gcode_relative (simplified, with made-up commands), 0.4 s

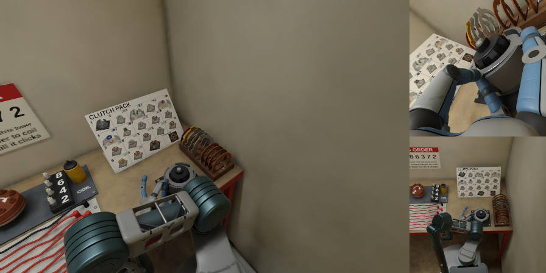R 450 -73 934, 57 -82 -5, 0 6 -100, 0, tips 0 -6 156, 98 0 156, 0 8 156, -97 0 156. Base. Camera 4 107 1567, 57 -51 -64, -66 -75 0

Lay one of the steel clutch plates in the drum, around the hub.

G91 G1 X0.0 Y0.1 Z-13.0 A4.7 B-0.5 C0.0 S0.0
